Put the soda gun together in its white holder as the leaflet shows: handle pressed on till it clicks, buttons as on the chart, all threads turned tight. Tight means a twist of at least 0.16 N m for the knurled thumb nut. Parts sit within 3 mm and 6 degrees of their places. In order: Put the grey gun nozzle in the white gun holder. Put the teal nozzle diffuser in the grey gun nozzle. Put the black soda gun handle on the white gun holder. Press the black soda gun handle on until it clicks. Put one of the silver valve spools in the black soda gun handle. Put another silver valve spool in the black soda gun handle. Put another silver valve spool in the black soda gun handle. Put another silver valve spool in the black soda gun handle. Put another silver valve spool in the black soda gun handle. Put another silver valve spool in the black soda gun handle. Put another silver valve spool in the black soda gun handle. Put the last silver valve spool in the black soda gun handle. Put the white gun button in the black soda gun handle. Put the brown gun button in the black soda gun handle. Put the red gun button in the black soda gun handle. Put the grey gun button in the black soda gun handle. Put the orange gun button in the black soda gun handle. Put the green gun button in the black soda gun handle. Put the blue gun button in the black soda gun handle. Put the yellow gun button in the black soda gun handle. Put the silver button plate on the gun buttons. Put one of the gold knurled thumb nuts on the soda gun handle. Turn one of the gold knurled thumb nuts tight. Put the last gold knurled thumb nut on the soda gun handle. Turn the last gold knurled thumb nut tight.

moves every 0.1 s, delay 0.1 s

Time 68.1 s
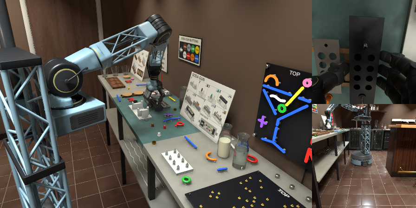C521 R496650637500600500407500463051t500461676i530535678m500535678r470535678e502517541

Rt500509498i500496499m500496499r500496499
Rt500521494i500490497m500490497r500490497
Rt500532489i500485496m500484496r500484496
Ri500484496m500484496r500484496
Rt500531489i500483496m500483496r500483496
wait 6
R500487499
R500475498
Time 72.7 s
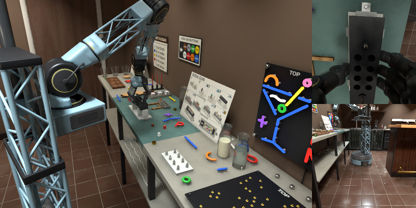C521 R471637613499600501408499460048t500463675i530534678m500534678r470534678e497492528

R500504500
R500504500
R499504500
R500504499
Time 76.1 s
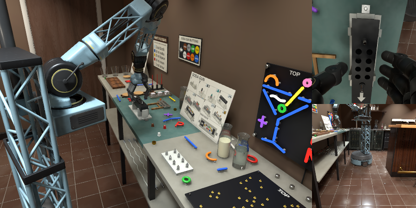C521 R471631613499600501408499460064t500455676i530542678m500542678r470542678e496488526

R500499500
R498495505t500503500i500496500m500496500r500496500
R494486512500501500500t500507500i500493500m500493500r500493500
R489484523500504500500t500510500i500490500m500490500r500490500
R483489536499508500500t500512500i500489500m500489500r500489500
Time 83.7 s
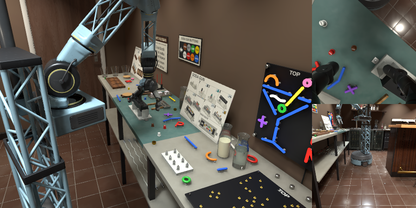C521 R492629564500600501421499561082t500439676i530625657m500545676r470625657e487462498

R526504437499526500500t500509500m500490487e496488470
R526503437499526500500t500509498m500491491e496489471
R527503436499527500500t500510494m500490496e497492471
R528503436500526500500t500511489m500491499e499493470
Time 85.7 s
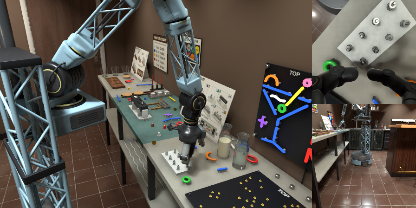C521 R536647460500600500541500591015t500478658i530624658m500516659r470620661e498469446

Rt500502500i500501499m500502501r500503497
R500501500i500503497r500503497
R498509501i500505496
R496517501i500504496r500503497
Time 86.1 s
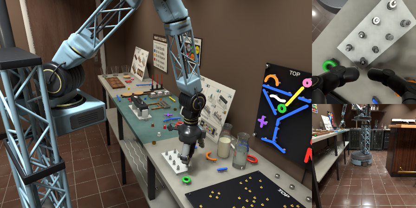C521 R536647460500600500541500591014t500480658i530622660m500517660r470617664e498470446

R497520501i500502498
R499516500r500505496
R500509500r500506495
hold
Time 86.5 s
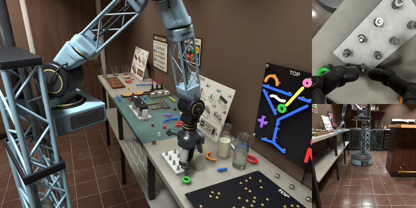C521 R535654460500600500541500591014t500480658i530625657m500517660r470617664e503474449

R500500500r500505496
Rr500505496
Rr500505496
Rr500504497
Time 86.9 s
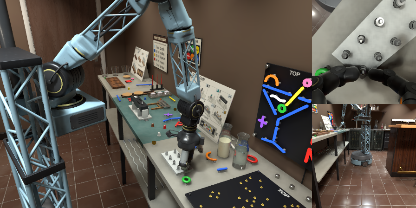C521 R535654460500600500541500591014t500480658i530625657m500517660r470622660e503474449

Rt500504500m500496500
Rt500505500m500495500
Rm500495500
Rt500504500m500495500
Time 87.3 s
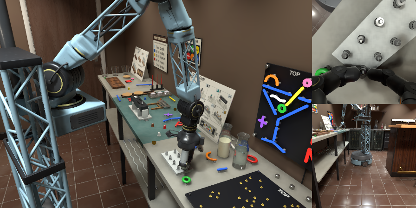C521 R535654460500600500541500591007t500483658i530625657m500514660r470624658e503474449

Rt500499500m500499499
Rt500501499i500497503m500496498r500499501
Rt500501498i500493506m500495496r500495504
Rt500503499i500493506m500495498r500493506
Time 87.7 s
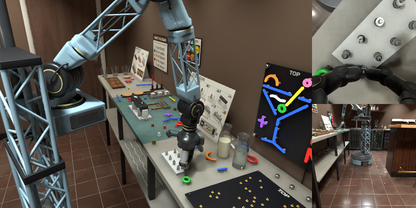C521 R535654460500600500541500591005t500484658i530624658m500512660r470623658e503474449

Rt500503499i500493506r500493506
Ri500492506r500492506
Rt500504498i500492506m500495498r500493505
Ri500493505r500494504
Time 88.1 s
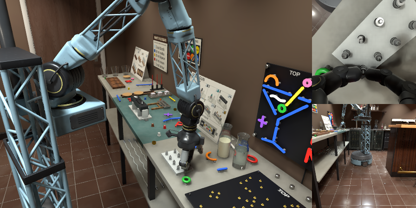C521 R535654460500600500541500591004t500484658i530614666m500512660r470614666e503474449

Ri500493504r500493504
R500498500i500495503r500493504
R500494500i500495503r500492504
R500489500i500494503r500492504
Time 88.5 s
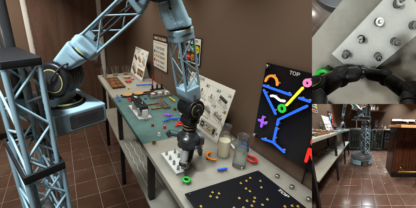C521 R535654460500600500541500591004t500484658i530606671m500512660r470606671e502474449

R500486500r500493504
R500488500i500496502r500493503
Ri500496502
hold
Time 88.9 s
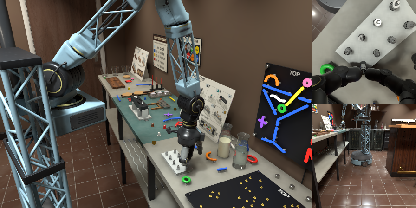C521 R535649460501600500541500591004t500484658i530600674m500512660r470596675e499470448

hold
Ri500497501
hold
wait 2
R497489506500501500500
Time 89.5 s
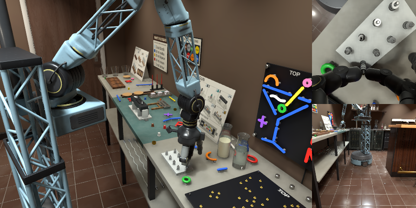C521 R535649460500600500541500591004t500484658i530595676m500512660r470595676e499470447

R494478514
R488475528500503500500
R483481541501504500500
R479488552500505501500e490486536
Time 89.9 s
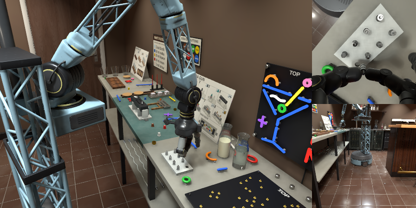C521 R531641471501600500544499590004t500484658i530595676m500512660r470595676e493463454

R477491557500506501500e492490540
R475493559500507500500e491491543
R476494558500507500500e489492545
R475494557501507501500e488493545
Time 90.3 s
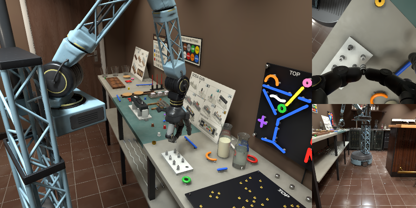C521 R521637494501600500553500585004t500484658i530595676m500512660r470595676e489459473

R476494557501507501500e486494543
R476493557500508500500e485494542
R475493558500508500500e483495542
R475493559501508500500e481496541
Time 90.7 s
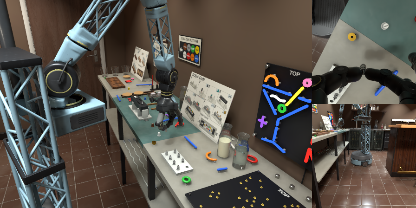C521 R511635517501600500562500578004t500484658i530595676m500512660r470595676e482456491

R475494560501509501500e480498539
R475494560501509501500e479499538
R474493561500509500500e478500537
R473493562500509500500
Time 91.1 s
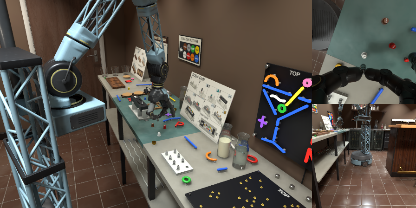C521 R499632545500600500573500568004t500484658i530595676m500512660r470595676e473456508

R473493563501509500500
R474493562501509501500
R474493562501509500500
R474493562500509500500
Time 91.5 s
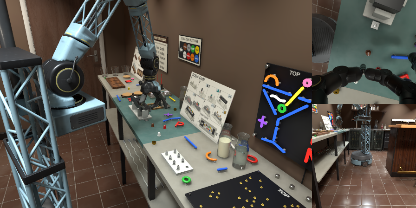C521 R488629571500600500582500558004t500484658i530595676m500512660r470595676e463457522

R473493562500508500500
R473493562501508500500
R474493562501508500500
R474493561501508500500
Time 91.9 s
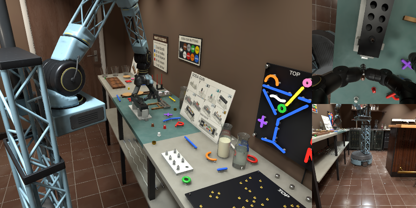C521 R478626593500600500587500549004t500484658i530595676m500512660r470595676e453460535

R475494560501507500500
R477498554501505500500
R481506545501504500500
R486514534500503500500
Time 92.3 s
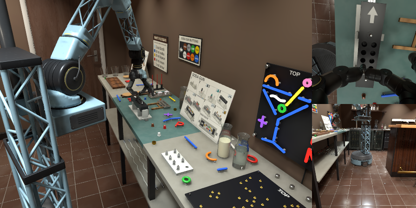C521 R468626616500600500591500541004t500484658i530595676m500512660r470595676e446467547

R492520520
R496519509e504514512
R499511502
hold
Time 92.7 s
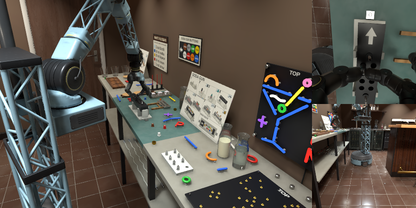C521 R466633621500600499592500540004t500484658i530595676m500512660r470595676e446473553

R500499499501500500500
hold
hold
R501501499
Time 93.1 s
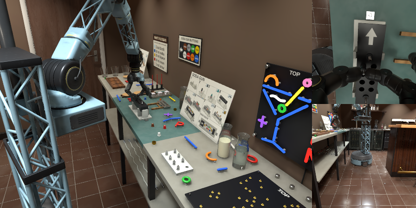C521 R466633621500600500592499540004t500484658i530595676m500512660r470595676e446472552

R500502498
R500502498
R501502498
R501503499
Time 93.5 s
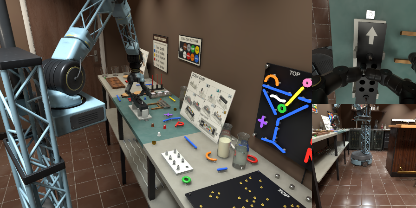C521 R466634621500600500592499540004t500484658i530595676m500512660r470595676e446473553

R500505499
R500505500
R500505500
R500505500500501500500
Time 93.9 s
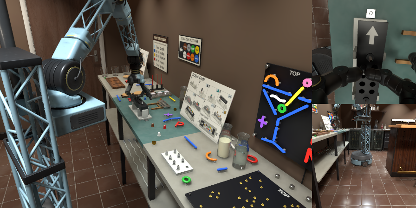C521 R466636621500600500592500540004t500484658i530595676m500512660r470595676e446474554

R500505500
R500504500500500500500
R500503500
R500502500
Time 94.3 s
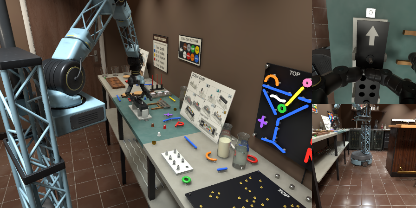C521 R466638621500600500592500540004t500484658i530595676m500512660r470595676e447475555

hold
hold
Rt500503498i500499500m500496498
Rt500501499m500498499
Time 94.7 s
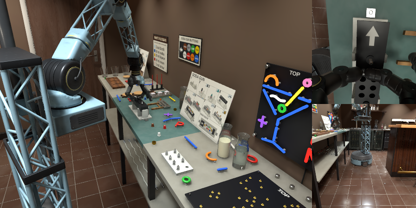C521 R466638621500600500592500540004t500484658i530595676m500512660r470595676e447475555

Rt500499500i500501500m500501500
Ri500501500
Rt500499500
Rt500496500i500510494m500504500r500511495
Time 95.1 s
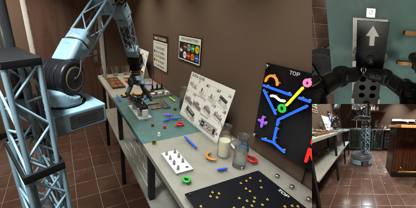C521 R466638621500600500592500540006t500483658i530596676m500513660r470595676e447475555

Rt500497500i500517491m500505500r500520489
Ri500520488m500504500r500520488
Ri500518488r500516489
Ri500512491r500512491
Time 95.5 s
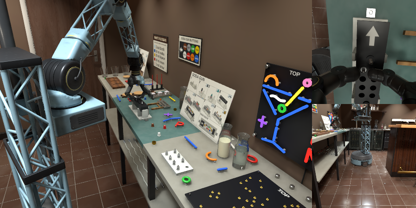C521 R466638621500600500592500540013t500481658i530616664m500517660r470616664e447475555

Ri500508493r500508493
Rr500505496
hold
hold
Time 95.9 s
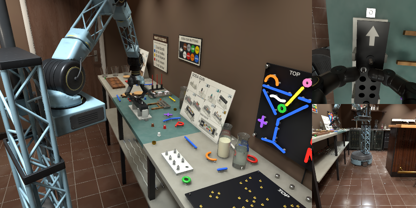C521 R466638621500600500592500540013t500481657i530624658m500517660r470625657e447475555

R502488495i500501499
R504478488
R509476475
R512484462
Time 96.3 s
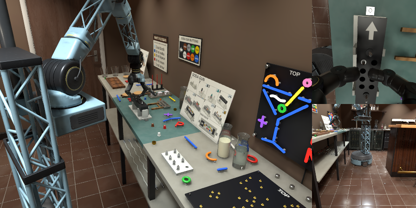C521 R468631616501600500592499540013t500481657i530624657m500517660r470625657e447470549

R517493451
R521499443
R523503438
R523504436499499500500
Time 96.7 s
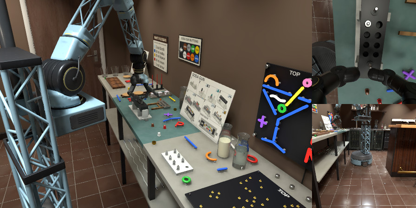C521 R476630593500600501592499540013t500481658i530624657m500517660r470625657e452462538

R522504436
R522503436
R523503436
R523504436
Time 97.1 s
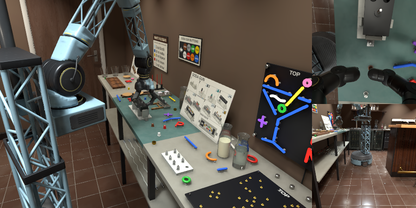C521 R485631567501600500591499541013t500481658i530624657m500517660r470625657e459457525

R522504436
R522504436500499500500
R523503436
R523503436
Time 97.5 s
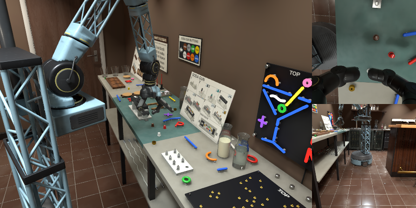C521 R495633541500600501591499542013t500481658i530624657m500517660r470625657e468455511

R522503437499500500500
R521504438
R521504438
R522504439499499500500e516501466
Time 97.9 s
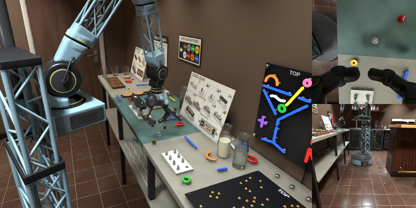C521 R504634515500600501591499542013t500481658i530624657m500517660r470625657e477454495

R522503438e513501470
R522503437e512502471
R522503436e512503470
R522504436e512504470
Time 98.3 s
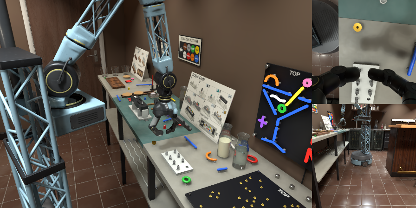C521 R513636490500600500590500543013t500481658i530624657m500517660r470625657e483455481

R522504438e511505467
R521504440e511506463
R519508445
R516513453500499499500
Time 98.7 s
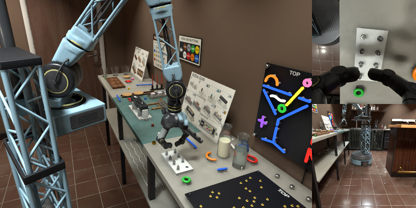C521 R521638465500600500590500543013t500481658i530624657m500517660r470625657e488458465

R511518468
R506521482499500500500
R503516493
hold
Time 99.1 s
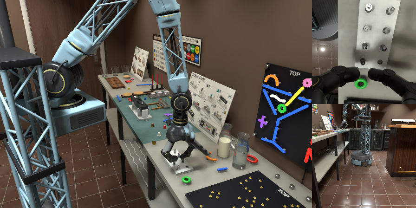C521 R525646456500600500590500543013t500481658i530624657m500517660r470625657e495465458

hold
hold
hold
hold
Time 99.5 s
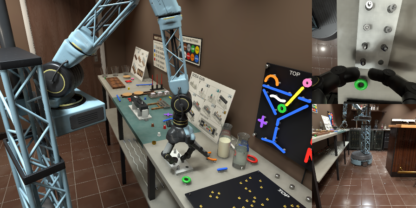C521 R525646456500600500590500543013t500481658i530624657m500517660r470625657e495465458

R499510500
R499520500
R500524500
R501519500
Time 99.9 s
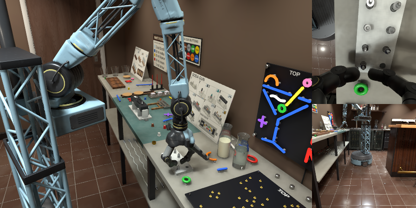C521 R525652456500600500590500543013t500481658i530624657m500517660r470625657e500470458

R500510500
hold
hold
hold
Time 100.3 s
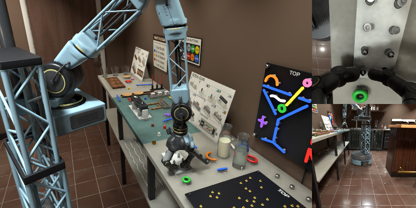C521 R525655456500600500590500543013t500481658i530624657m500517660r470625657e502472458

Rt500503500m500496500
Rt500505500m500495500
Rm500495500
Rt500501501m500498500
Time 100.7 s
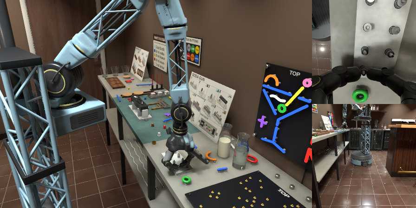C521 R525655456500600500590500543007t500484658i530624657m500514661r470625657e502472458

Rt500500499i500499501m500497498r500499501
Rt500502498i500494505m500494496r500495504
Ri500493506r500491508
Ri500492506m500496498
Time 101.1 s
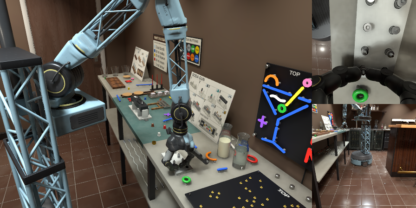C521 R525654456500600500590500543005t500484657i530619661m500512659r470619662e502472458

Ri500492506r500492506
Rt500503499i500492506m500496499r500494505
Ri500492505r500493505
R500498500i500492505r500493505
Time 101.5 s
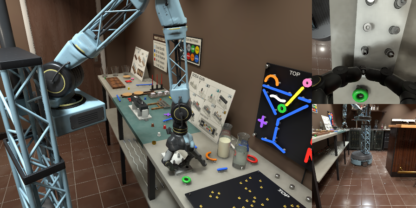C521 R525654456500600500590500543005t500484657i530611667m500512659r470612668e502472458

R500494500i500492505r500495503
R500490500t500503498i500492505m500495498r500497502
R500486500t500504498i500492505r500498501
R499488500i500492504r500497502
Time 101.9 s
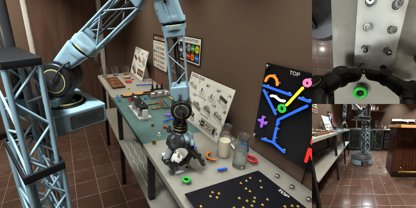C521 R525651456500600500590500543005t500484657i530601673m500512660r470607671e499469458

R500493500
hold
hold
Ri500498501
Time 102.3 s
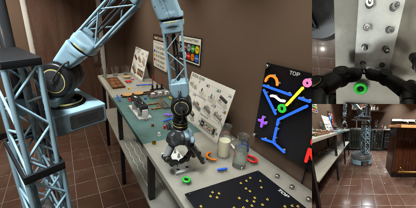C521 R525649456500600500590500543005t500484657i530596676m500512660r470604673e498467458

R499494503
R497483509500499500500
R493476521500498500500
R488478536500497500500
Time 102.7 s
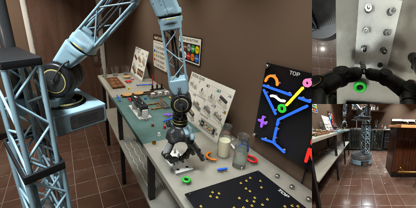C521 R524643460500600500590500544005t500484657i530595676m500512660r470604673e493463461

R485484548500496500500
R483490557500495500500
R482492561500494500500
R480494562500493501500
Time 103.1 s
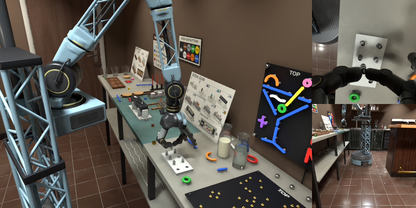C521 R517638481501600500586500550005t500484657i530594677m500512660r470604673e486457478

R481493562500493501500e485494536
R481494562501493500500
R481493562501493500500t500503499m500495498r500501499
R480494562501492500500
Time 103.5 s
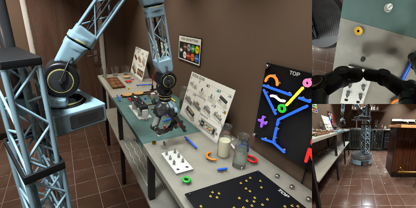C521 R509636507501600500581500559000t500487656i530594677m500508658r470604673e479455494

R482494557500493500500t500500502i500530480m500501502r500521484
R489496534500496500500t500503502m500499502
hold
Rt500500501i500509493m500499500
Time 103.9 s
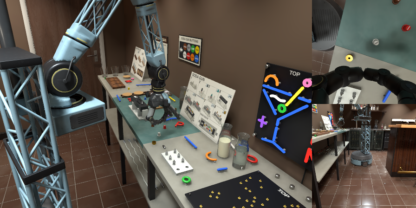C521 R504634522501600499577500564000t500488658i530622659m500508661r470622659e473455505

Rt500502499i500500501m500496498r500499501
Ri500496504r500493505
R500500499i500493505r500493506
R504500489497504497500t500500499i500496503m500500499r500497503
